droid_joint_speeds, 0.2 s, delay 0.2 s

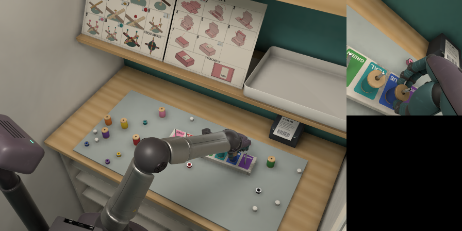R joints 52 28 15 92 20 29 -43, 529 -314 74, 0 1 -100, 98 -21 0, 24, tips 15 26 124, 24 65 125, 6 65 125, -11 43 56, -22 42 51. Torso joints 589. Base. Camera -416 -421 1277, 65 24 -72, 31 -95 -4

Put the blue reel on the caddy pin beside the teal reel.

[-0.01, -0.01, -0.12, -0.33, -0.08, 0.33, 0.15, 0.44, 0.000, -0.054, 0.000, 0.000, 0.060, 0.000, 0.000, 0.063, 0.000, 0.001, -0.003, 0.019, 0.001, -0.008, 0.014, 0.000, 0.000, 0.000, 0.00]
